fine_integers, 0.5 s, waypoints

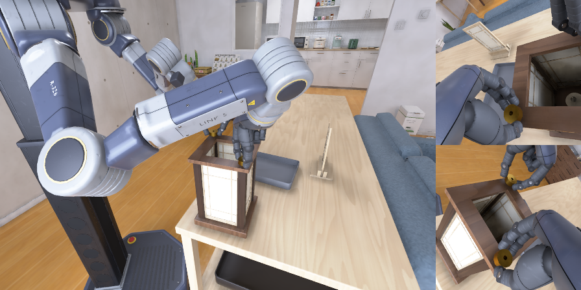R 465 -290 252, 0 0 -100, -5 100 0, 21, tips 16 27 124, 24 63 126, 6 63 126, -10 42 56, -22 41 52. L 410 -124 251, 0 -1 -100, -100 -5 0, 21, tips 15 -27 124, 25 -62 126, 7 -64 126, -9 -42 57, -22 -41 52. Base. Camera 368 -698 512, 8 88 -47, 99 -11 -3
46488,-29016,25189,733,-31395,-34,2148,1562,2679,12431,2430,6339,12613,583,6315,12561,-978,4153,5628,-2201,4095,5178,41010,-12379,25128,22752,-21628,82,2117,1531,-2671,12413,2474,-6206,12608,687,-6370,12598,-932,-4172,5739,-2180,-4087,5234,0,0,0

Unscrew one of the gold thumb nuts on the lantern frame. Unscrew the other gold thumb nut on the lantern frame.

46485,-29015,25166,-13829,-28257,75,3198,1553,2395,12422,2428,6984,12510,588,7158,12471,-973,4031,6270,-2118,3955,5587,40849,-12353,25102,10243,-29704,5,3387,1524,-2247,12428,2407,-7162,12520,660,-7084,12497,-1017,-4040,6396,-2184,-3962,5476,-20,-2,-3
